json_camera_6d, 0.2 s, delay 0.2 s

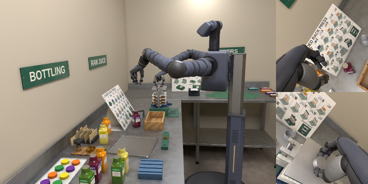R 186 -57 1880, 3 98 21, -98 -1 20, 26, tips 15 26 124, 24 67 125, 5 67 125, -10 43 56, -22 42 51. L 2 -65 1487, 4 98 20, 75 10 -65, 20, tips 14 -29 124, 24 -64 125, 6 -64 125, -10 -41 66, -22 -40 59. Base. Camera 1414, -5 -98 -21
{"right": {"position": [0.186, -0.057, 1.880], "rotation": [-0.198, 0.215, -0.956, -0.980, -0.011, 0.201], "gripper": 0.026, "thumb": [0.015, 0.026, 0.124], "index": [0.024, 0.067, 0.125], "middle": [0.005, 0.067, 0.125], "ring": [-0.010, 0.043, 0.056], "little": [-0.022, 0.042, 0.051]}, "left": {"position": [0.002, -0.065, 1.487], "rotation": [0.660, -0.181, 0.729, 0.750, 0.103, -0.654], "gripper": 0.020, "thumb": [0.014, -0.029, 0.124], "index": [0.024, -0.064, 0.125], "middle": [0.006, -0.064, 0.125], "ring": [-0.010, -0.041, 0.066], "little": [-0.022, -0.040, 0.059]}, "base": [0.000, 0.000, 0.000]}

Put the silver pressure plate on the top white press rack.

{"right": {"position": [0.187, -0.042, 1.883], "rotation": [-0.199, 0.224, -0.954, -0.980, -0.015, 0.201], "gripper": 0.011, "thumb": [0.017, 0.049, 0.117], "index": [0.023, 0.055, 0.122], "middle": [0.005, 0.055, 0.120], "ring": [-0.010, 0.043, 0.056], "little": [-0.022, 0.042, 0.051]}, "left": {"position": [0.003, -0.065, 1.486], "rotation": [0.660, -0.181, 0.729, 0.750, 0.104, -0.653], "gripper": 0.019, "thumb": [0.014, -0.029, 0.124], "index": [0.024, -0.064, 0.125], "middle": [0.005, -0.064, 0.125], "ring": [-0.010, -0.041, 0.066], "little": [-0.021, -0.039, 0.059]}, "base": [0.000, 0.000, 0.000]}
